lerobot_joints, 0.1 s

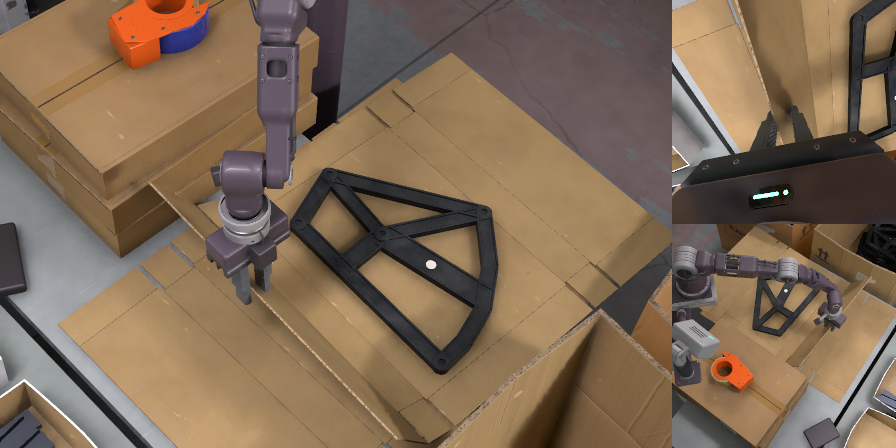R joints 13 90 12 52 -13 37 -44, 629 -103 669, 6 7 -100, -66 75 1, 24. Camera 1494 -77 2062, -58 6 -82, 0 100 6
{"j1.pos": 13.3, "j2.pos": 89.7, "j3.pos": 12.4, "j4.pos": 51.6, "j5.pos": -12.9, "j6.pos": 36.9, "j7.pos": -44.4, "grip.pos": 22}

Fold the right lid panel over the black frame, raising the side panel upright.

{"j1.pos": 11.1, "j2.pos": 83.9, "j3.pos": 9.3, "j4.pos": 63.5, "j5.pos": -10.6, "j6.pos": 29.7, "j7.pos": -42.5, "grip.pos": 16}
